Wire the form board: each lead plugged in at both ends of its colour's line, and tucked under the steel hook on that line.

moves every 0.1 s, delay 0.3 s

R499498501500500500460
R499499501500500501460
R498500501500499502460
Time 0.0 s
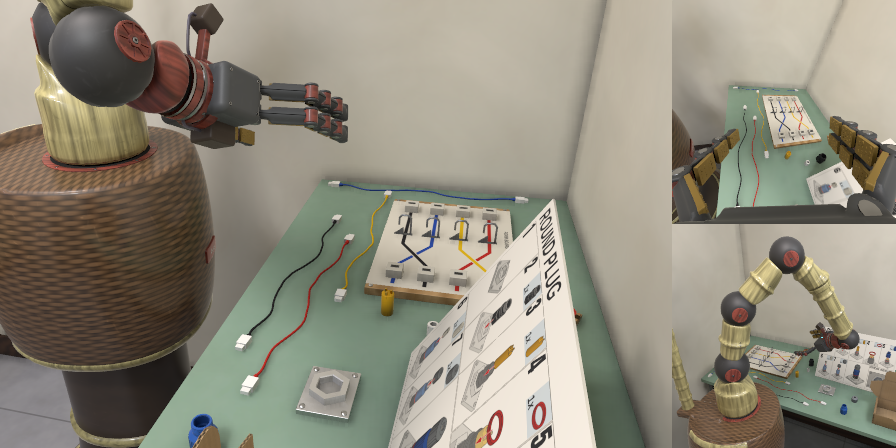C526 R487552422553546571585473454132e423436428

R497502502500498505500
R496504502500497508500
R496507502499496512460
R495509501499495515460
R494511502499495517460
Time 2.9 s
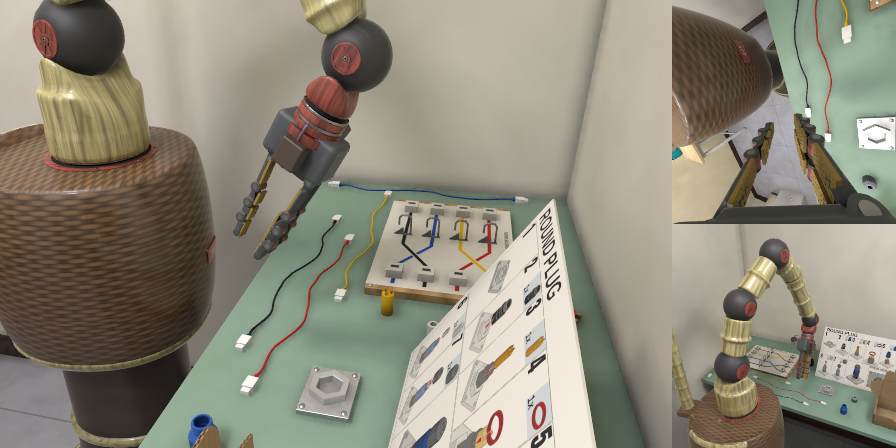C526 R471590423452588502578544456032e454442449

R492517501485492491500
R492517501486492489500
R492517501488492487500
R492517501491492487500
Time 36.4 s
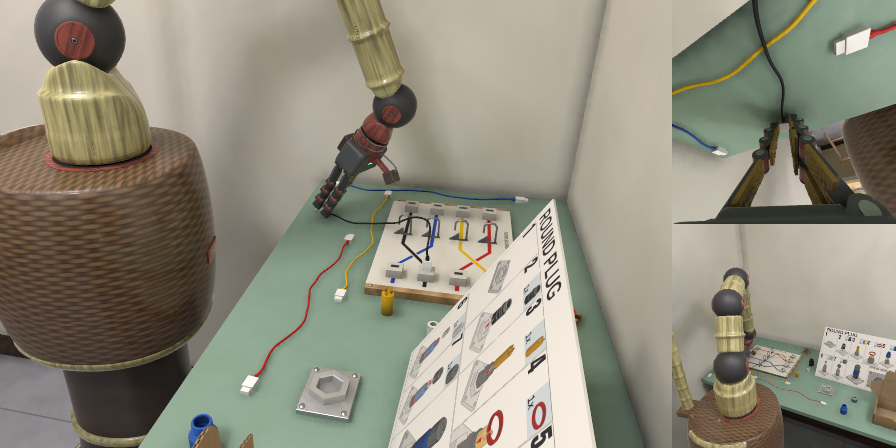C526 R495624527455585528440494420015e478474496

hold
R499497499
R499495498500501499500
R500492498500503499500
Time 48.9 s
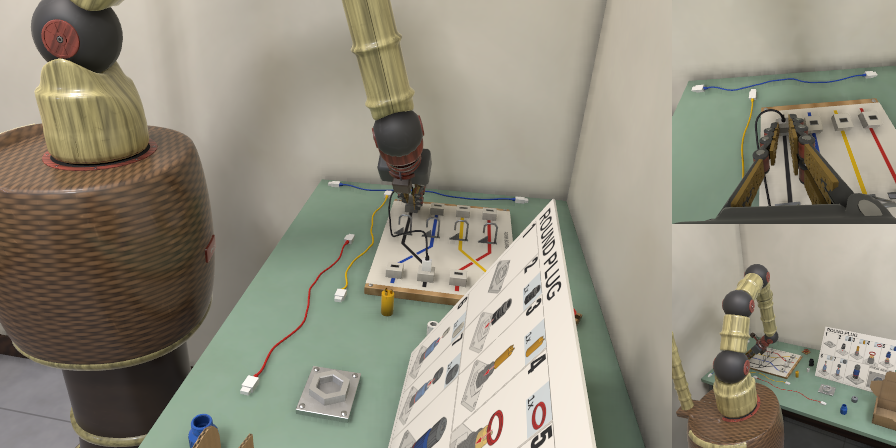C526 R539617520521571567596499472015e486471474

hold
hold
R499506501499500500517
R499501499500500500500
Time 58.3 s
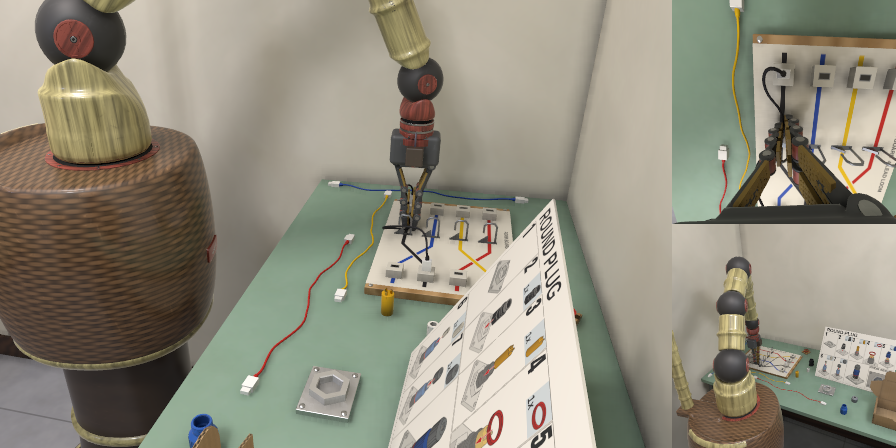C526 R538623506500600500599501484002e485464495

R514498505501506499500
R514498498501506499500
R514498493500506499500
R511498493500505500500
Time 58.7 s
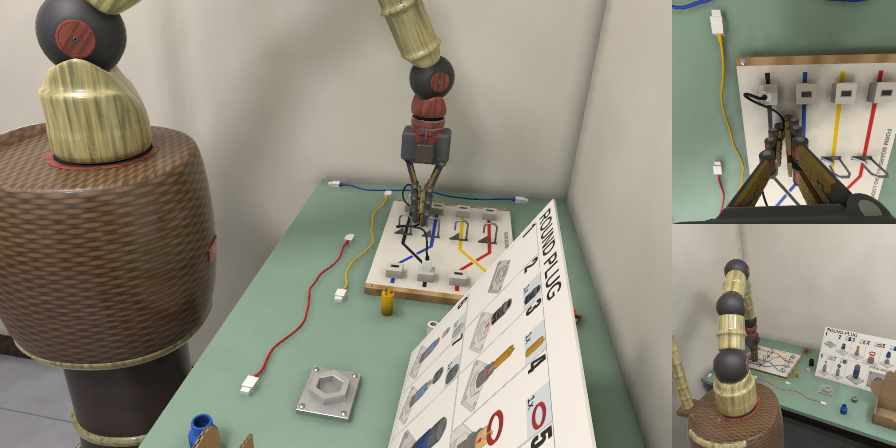C526 R544623511499600500597501478002e486466497

R506499495500503500500
R502499497
hold
R499498499
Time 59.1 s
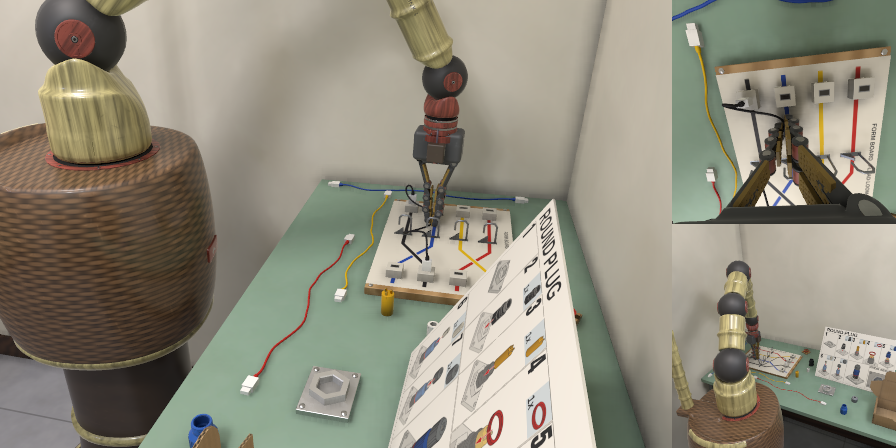C526 R550623510499600500595501469002e489469496

hold
R499498499500501500500
hold
hold
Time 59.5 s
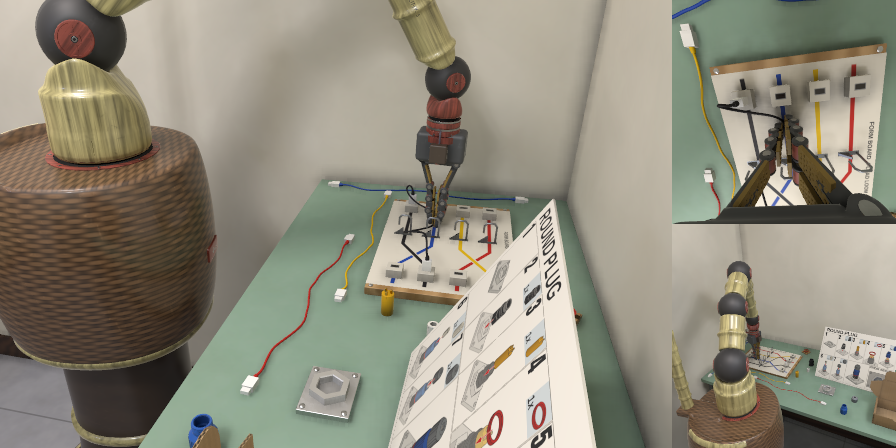C526 R550623509500600500595500469002e489469496

R499498499500500500520
hold
hold
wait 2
R499499500
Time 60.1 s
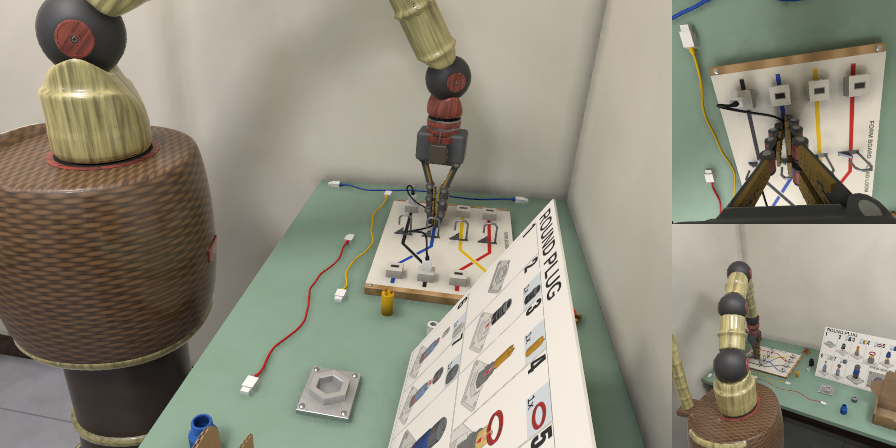C526 R550622509500600500595501468002e489469496

hold
hold
hold
hold
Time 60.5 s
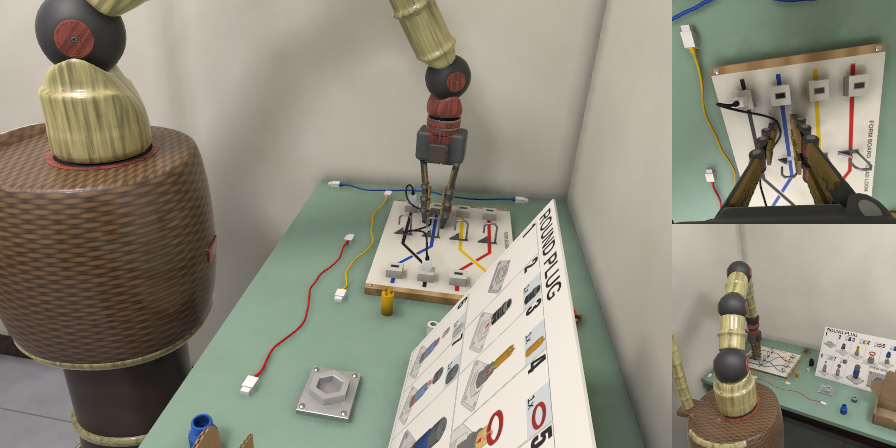C526 R550622509500600500595500468022e489469496

R499497499
R499494499
R499486499
R498479498501500500500
R497472494503499501500
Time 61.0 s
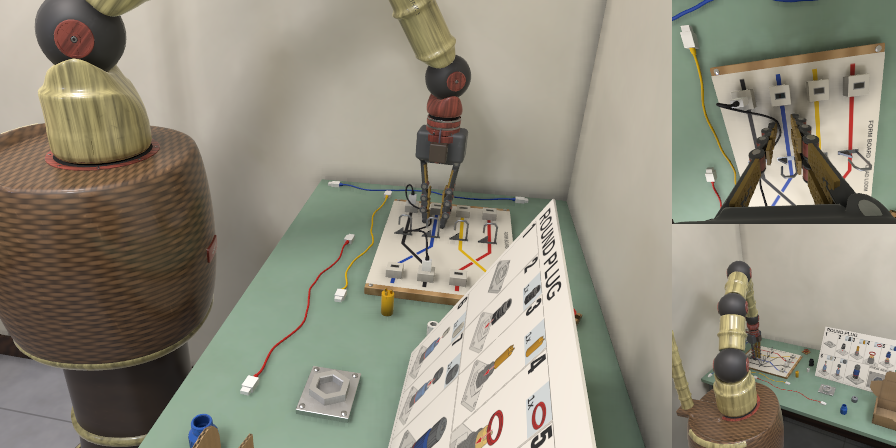C526 R550622509500600500595500468023e488468496

R495469489505499503500
R492470482508499505500
R489473476510499505500
R486478470513498504500
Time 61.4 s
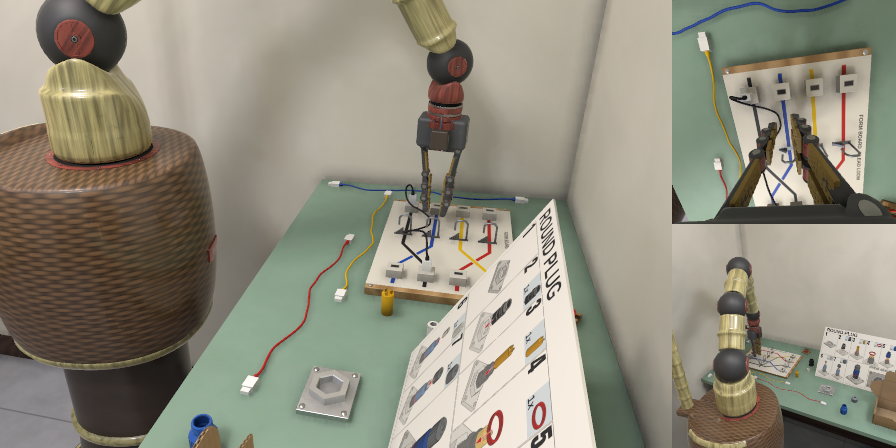C526 R549614508499600503595502469023e486464494

R484482466516498503500
R483488464517498501500
R485491465517499498500
R485493466516499495500
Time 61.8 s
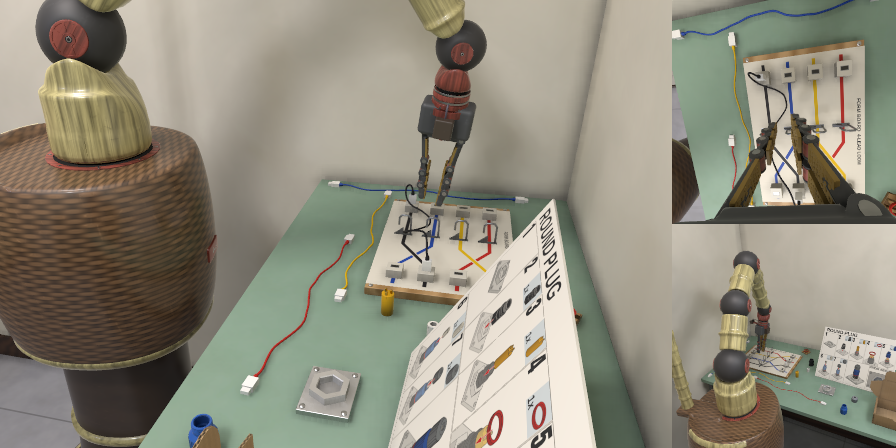C526 R544603496492597521595513473023e481456479

R485494467515500493500
R486494469513500491500
R487495472512500490500
R490495477510500490500
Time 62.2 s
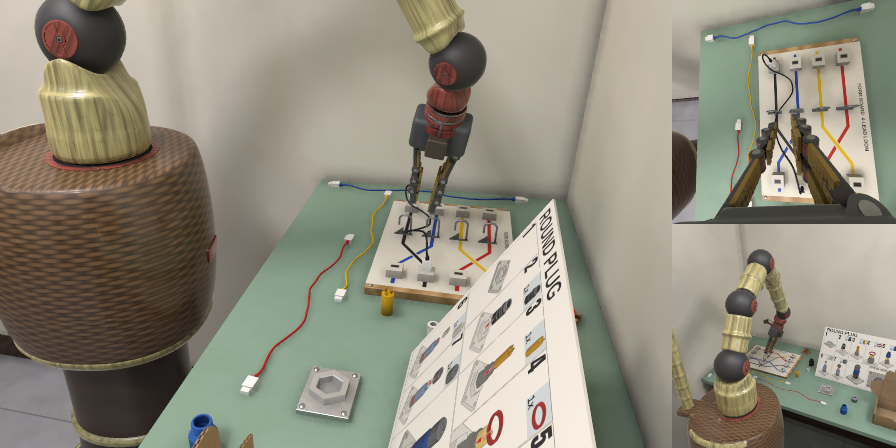C526 R539600482498590543596513477023e477454463

R491497481507501491500
R494498487504501494500
R496498493503501496500
R498498498
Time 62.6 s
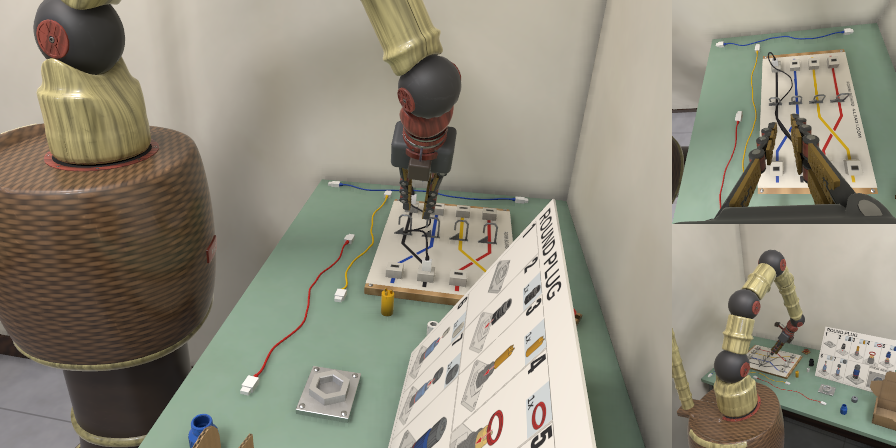C526 R535599473509583555597505478023e473454454

hold
hold
hold
hold
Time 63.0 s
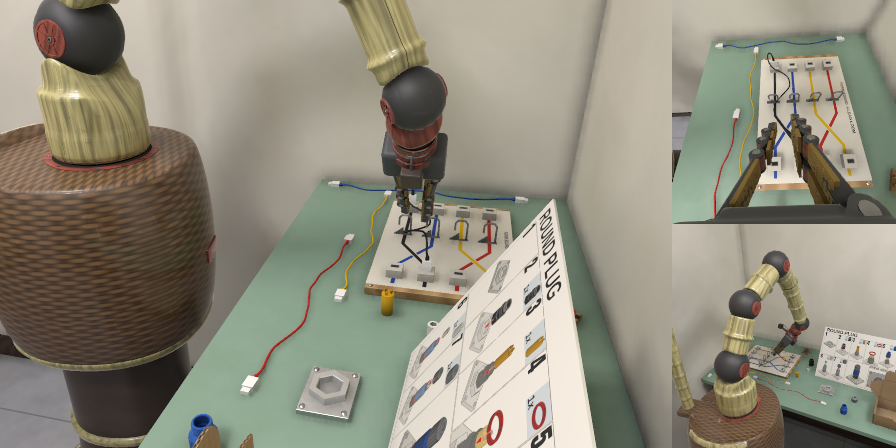C526 R534599470514581558597500477023e471455449

hold
hold
R499499501
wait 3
R502497504500499500503
R505495508
R510492513498498500500
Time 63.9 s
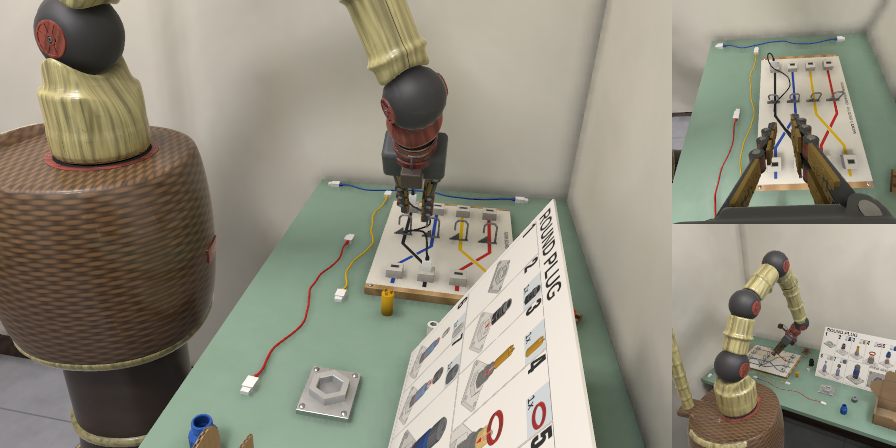C526 R534599470513581557597500477023e471455450

R515490517496496500500
R520489523494493500500
R522491527492490500500
R524493528490487500500
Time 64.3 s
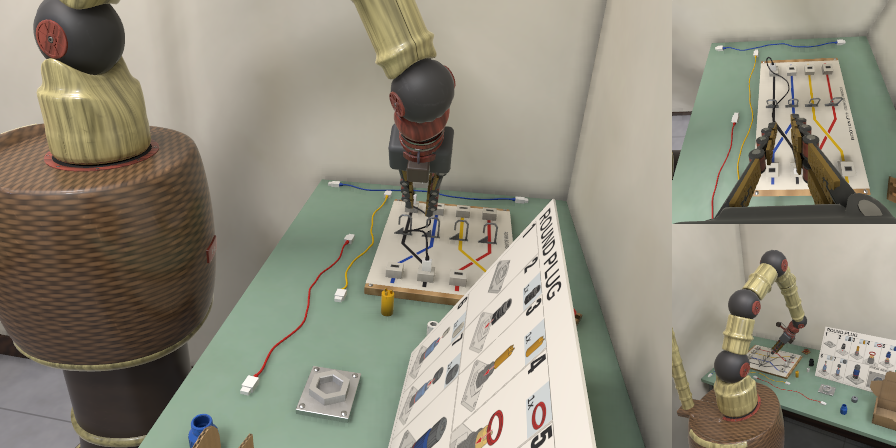C526 R537597474512582556598500479023e472454452

R524495528489486499500
R524498527489485498500
R523499527488484497500
R523500526488484497500
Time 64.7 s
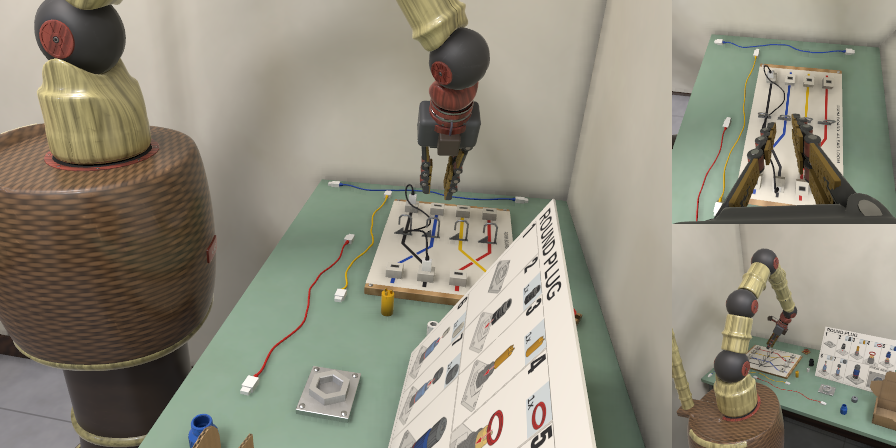C526 R547594485503588547600499494026e475454462

R523500527489485496500
R523502526489485495500
R524501526489484494500
R524500526490484494500
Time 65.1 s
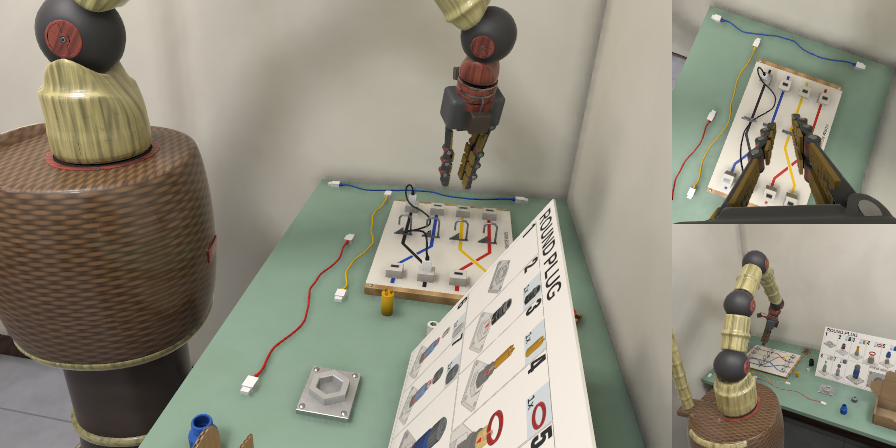C526 R556595496497595532598497517026e481456474

R523501526490484494500
R523501526490484492500
R523500526491484491500
R523500526492484491500
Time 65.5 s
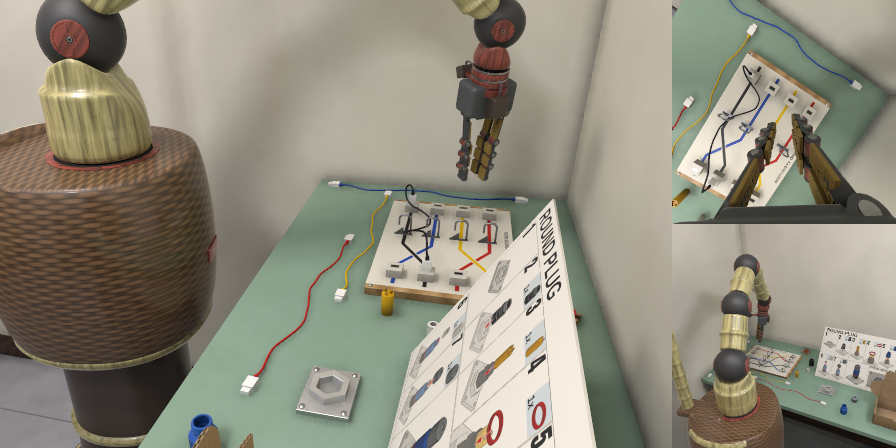C526 R567596507499599517592494539026e485461485

R524500525492484491500
R523501525493484491500
R523501525493484490500
R522504524494484489500
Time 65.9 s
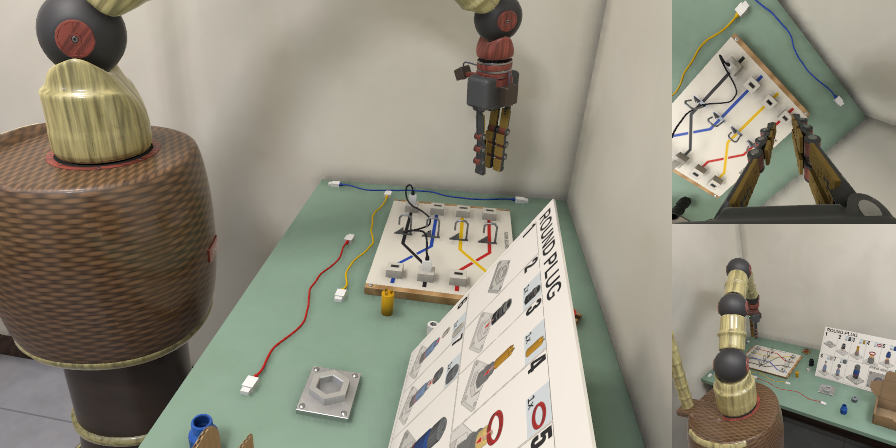C526 R577597519508600504579491560026e487465495

R520506523495484489500
R518510520495484489500
R517513518496484488500
R515516517497484488500
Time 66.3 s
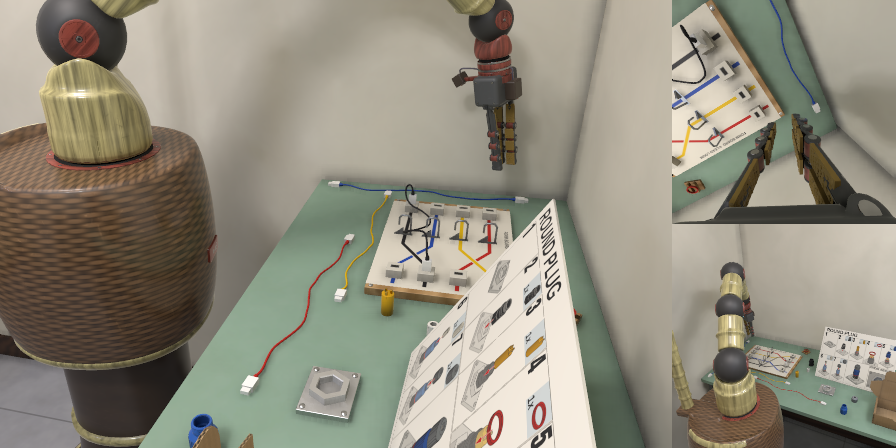C526 R587599529521598498562488578026e489470504

R513518516498484488500
R512518513498486489500
R510518511499488490500
R507516508499490493500
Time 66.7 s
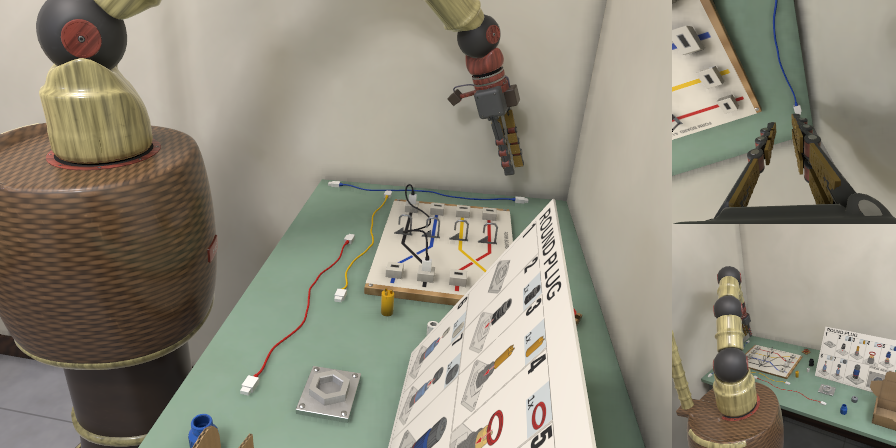C526 R594605537536593499541485590026e490475509

R504514506500493495500
R501509502500496497500
R499505500
R499500499
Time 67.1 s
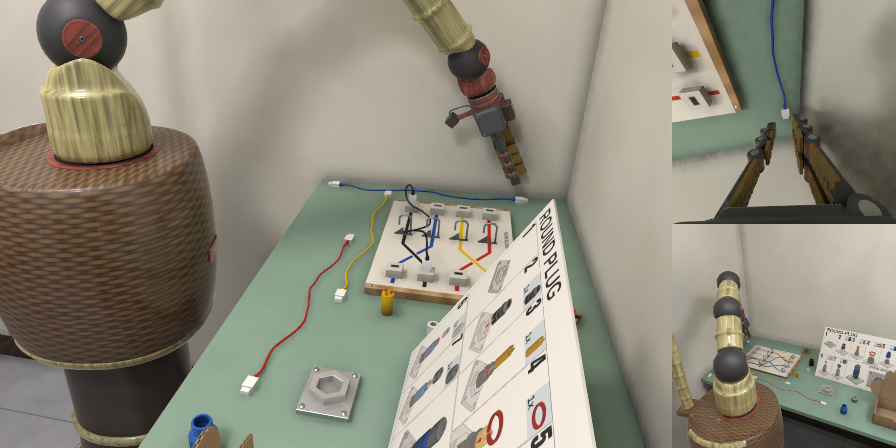C526 R598613542547588503524484596026e491481511

hold
R499499499
hold
hold
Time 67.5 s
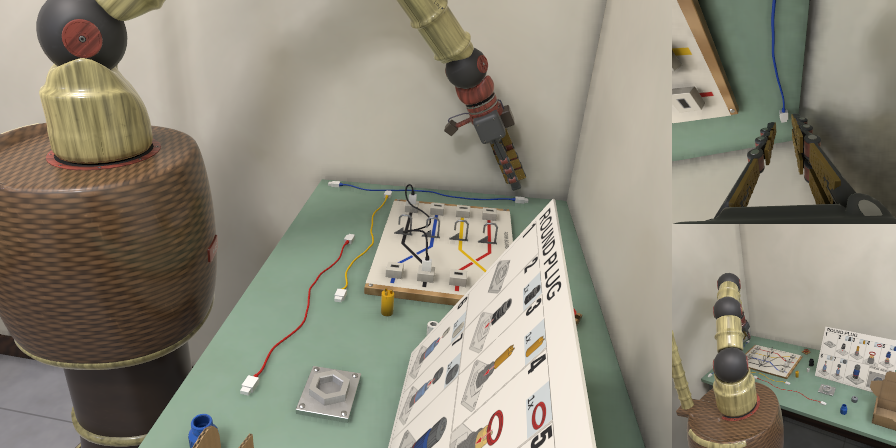C526 R599615543548587505521483596026e492483511

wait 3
R498497498
hold
R498497498500500499500
hold
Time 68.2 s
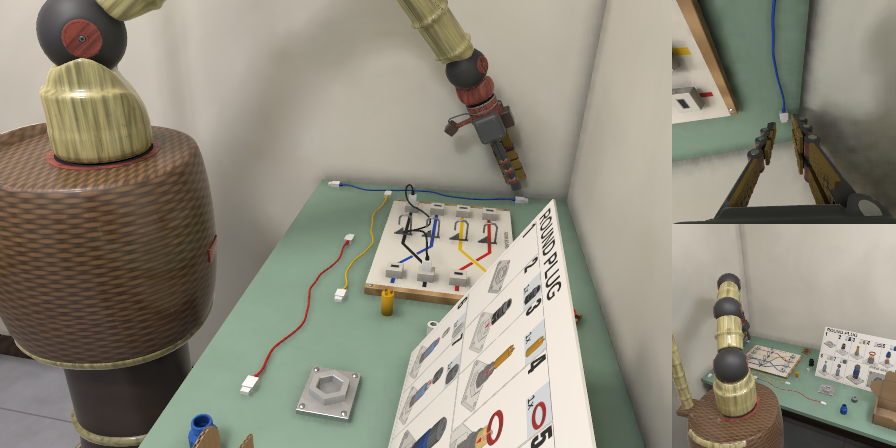C526 R599615543548587505521483596026e492484511

hold
hold
R501502499500500498500
R502506500499501496500
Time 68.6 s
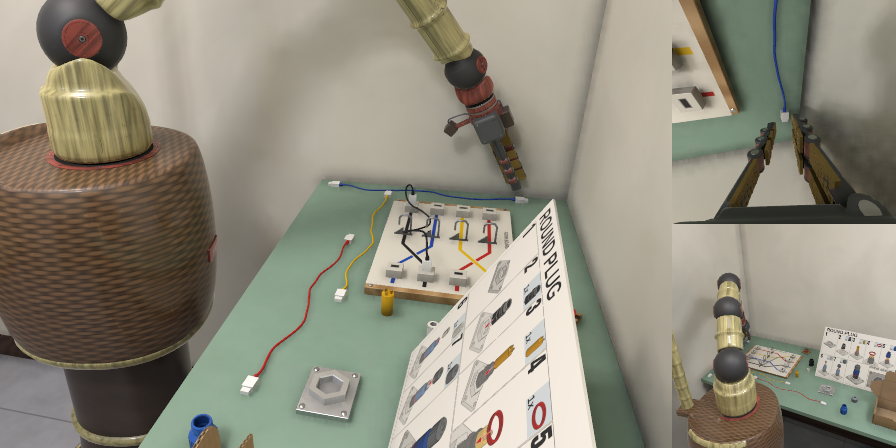C526 R599615542549587505521483596026e492483511

R503512501499501494500
R503514502499501493500e501524507
R502514501499501494500e504521506
R502512500
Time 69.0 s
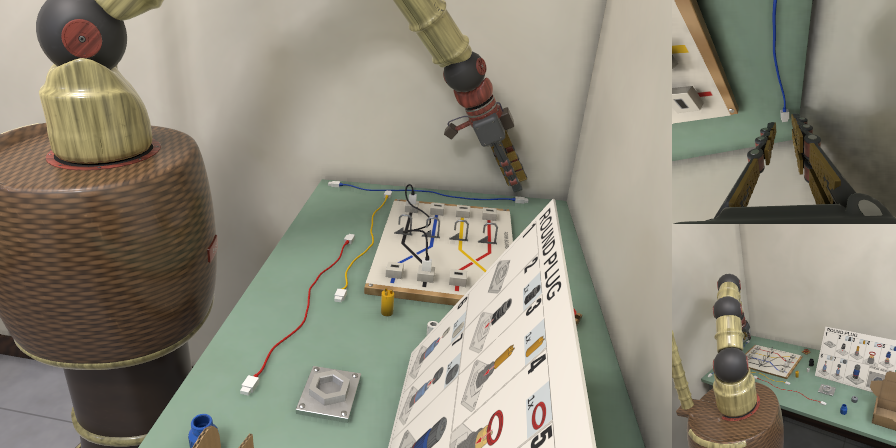C526 R599617542551586504521483596026e492485512

R501508499
R500504499
R498501499
hold
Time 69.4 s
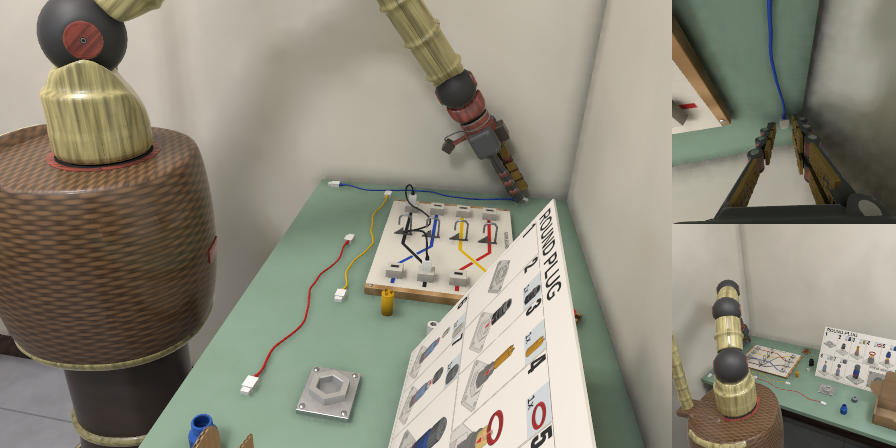C526 R601623543557582502521483596026e492492513

R498499499
hold
hold
R498500499
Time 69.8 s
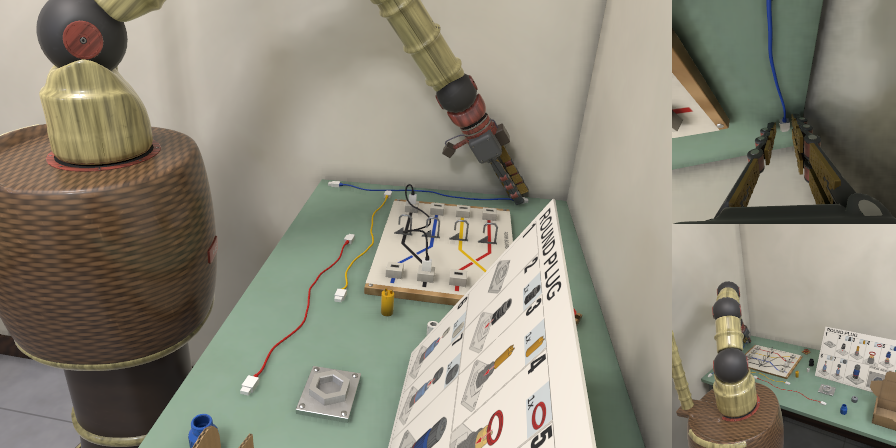C526 R602624543557582502521483596025e492493513

R498501499
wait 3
R499500499500500500474
R500499498
R500498498
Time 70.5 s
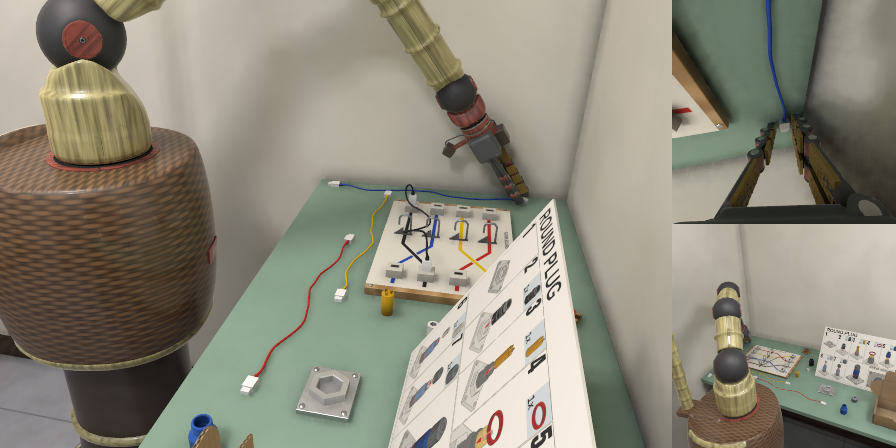C526 R602624543557582502521482596025e492494513

hold
hold
hold
hold
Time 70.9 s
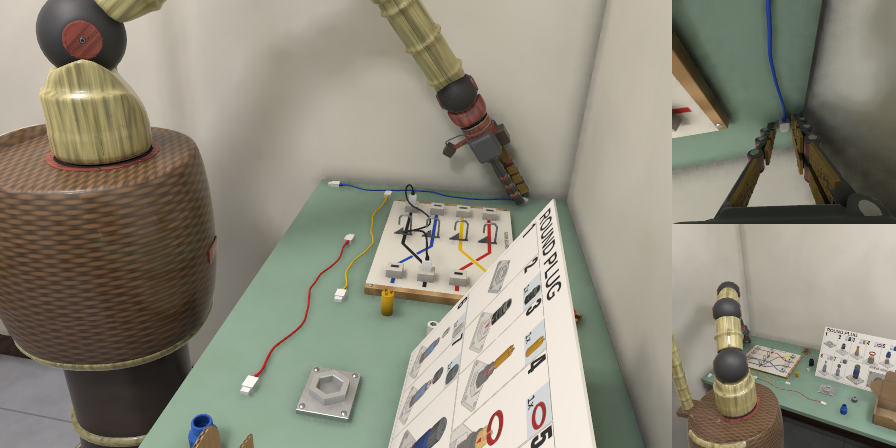C526 R602624543557582503521482596025e492493513

hold
hold
hold
R497496499
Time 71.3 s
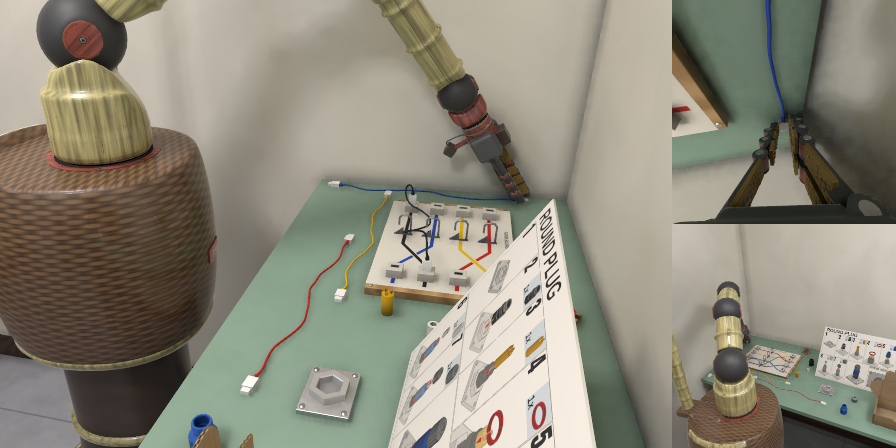C526 R602624543557582502521482596016e492493513

R496493498
R495488497500501500500
R493483495500503502500
R490476495501505504500
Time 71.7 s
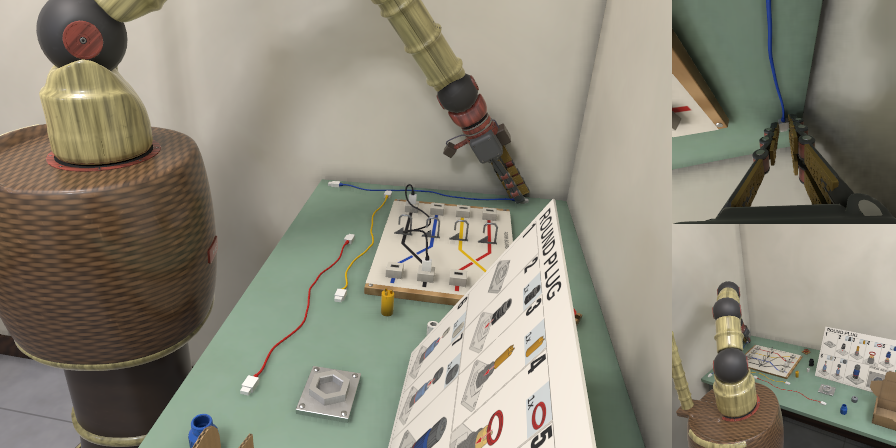C526 R602624543557582502521483596015e492493513

R487469495501507506500
R483463494502509509500
R480458494503511511500
R477454495504513512500
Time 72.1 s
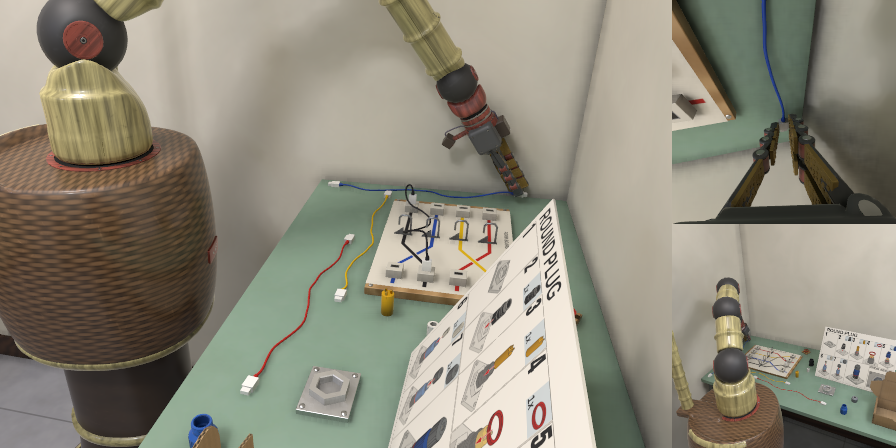C526 R600618542555583501525483595015e491487513

R474452496504515513500
R470451495505515514500
R468452494506515514500
R466455491507515513500
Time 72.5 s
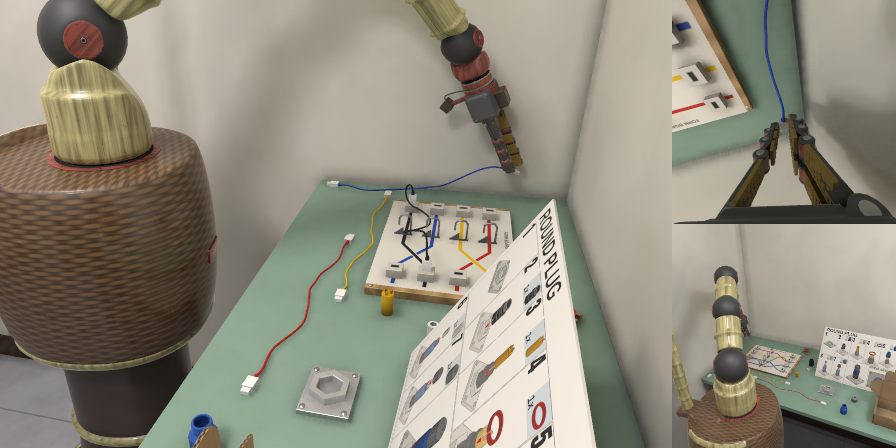C526 R593602540544590497541483590015e487472511

R463458489507515513500
R460460487508515513500
R458462486509515513500
R457467482509515512500
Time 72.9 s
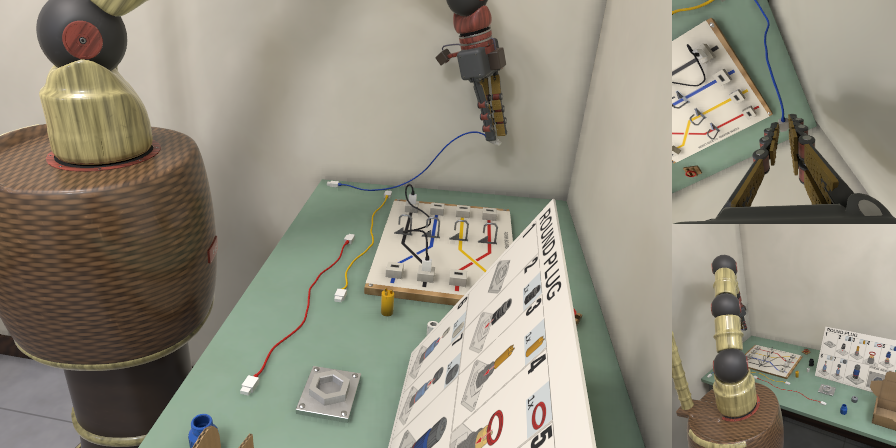C526 R580584537526596497561486578015e479459507

R456472478510515511500
R456478474511515511500
R458483470511514510500
R459489466512514510500
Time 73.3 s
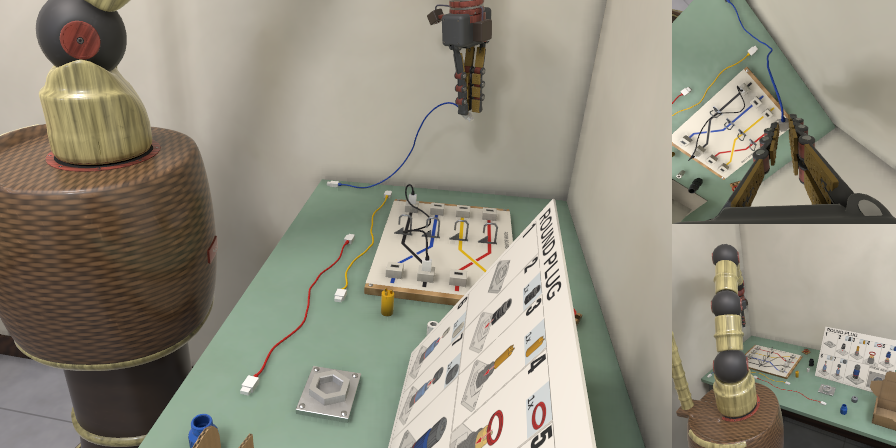C526 R564570532511599505578489562015e470447500

R460495462512515509500
R460500459512515508500
R462503457513514507500
R466507456513514506500
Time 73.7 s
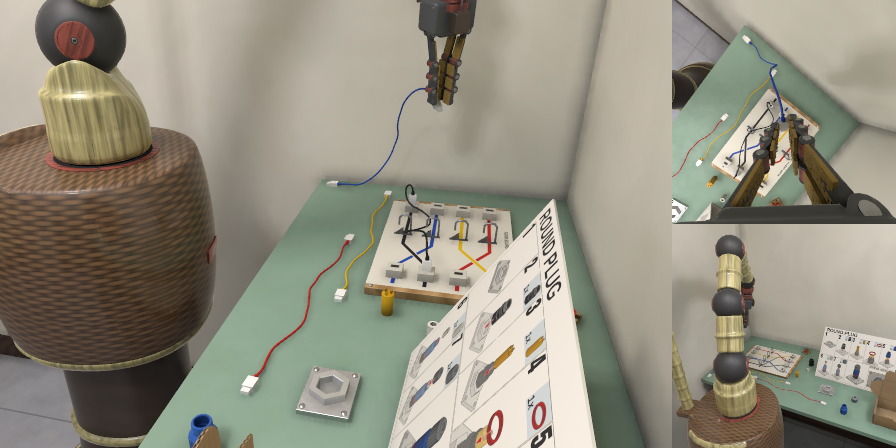C526 R547563520500598519590492543015e460438489

R471512456513514505500
R476518456513514504500
R481522456514514503500
R486527455514515502500
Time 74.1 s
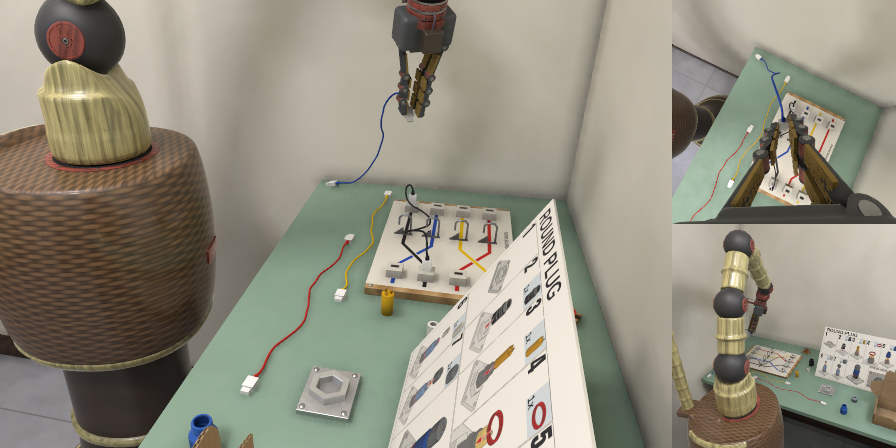C526 R532564503497593538597494522015e453434477

R489530455513515502500
R492533456513514501500
R494533457514514499500
R494534460514514498500
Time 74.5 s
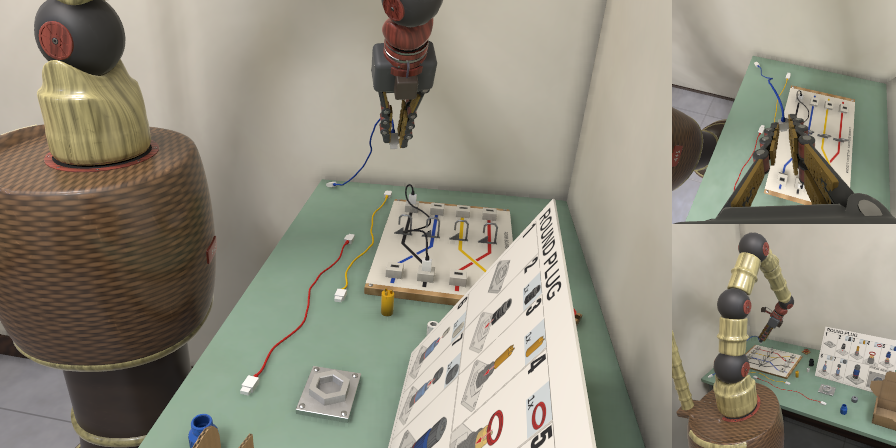C526 R525573485502583556600496501015e456438463

R496534463513514497500
R498535470511513497500
R499534476510511497500
R500531483507509498500
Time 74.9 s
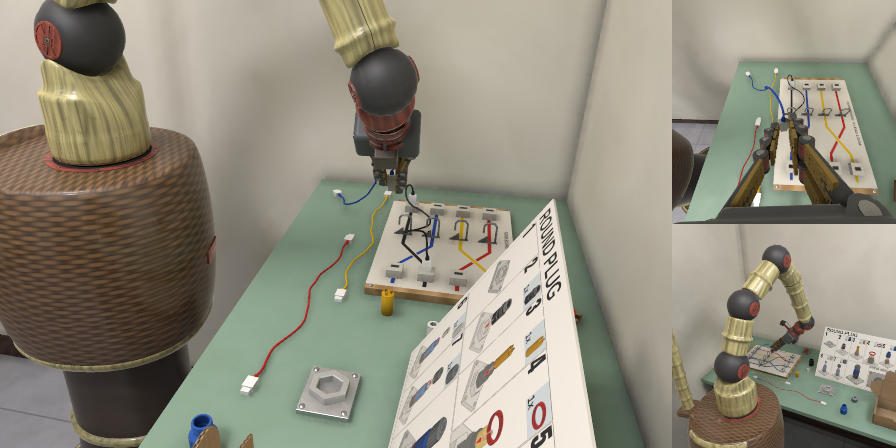C526 R522588467515570570598498481015e463450444

R501527488505507498500
R501522494503505498500
R499516498502503499500
R499510500
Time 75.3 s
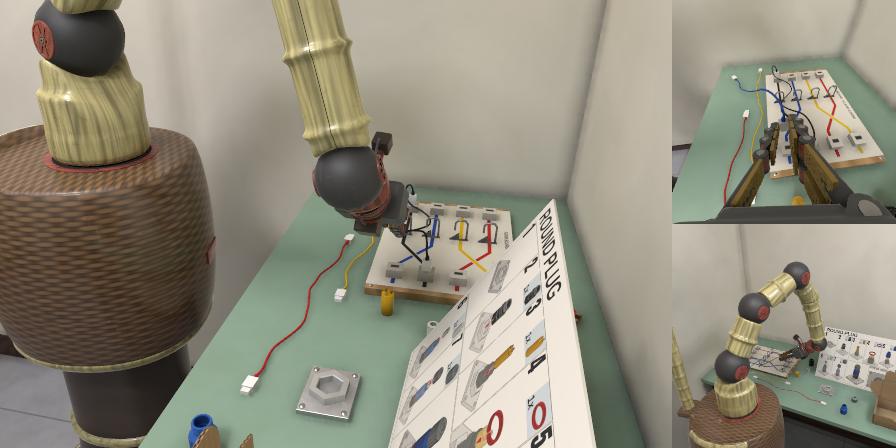C526 R522602456529558576594499465015e468466427

R499505501
hold
R499499501
hold
